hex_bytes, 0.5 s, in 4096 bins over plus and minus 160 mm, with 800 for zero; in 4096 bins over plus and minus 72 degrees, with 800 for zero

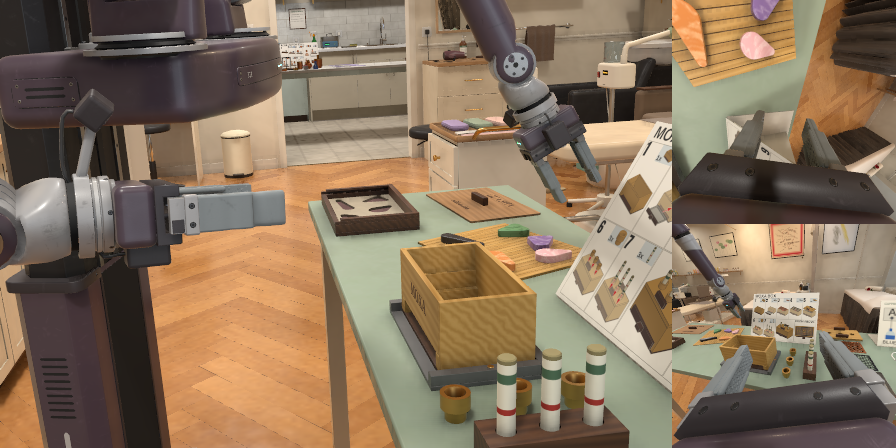R -83 151 623, 92 7 38, 38 -13 -91, 94. L 374 271 1130, 47 88 -3, 88 -46 10, 54. Base. Camera 430, -1 27 96, 100 5 0

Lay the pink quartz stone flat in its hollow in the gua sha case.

800801807800800800000A666EBA1B9258803946CF800800800
